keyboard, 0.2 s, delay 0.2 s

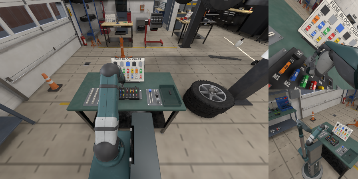R -133 726 739, 0 100 0, 0 0 100, 13, tips 18 27 107, 17 65 109, 7 44 63. Base. Head -90 47. Camera 817, 0 73 69, 100 0 0

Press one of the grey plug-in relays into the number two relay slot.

> f2 x13
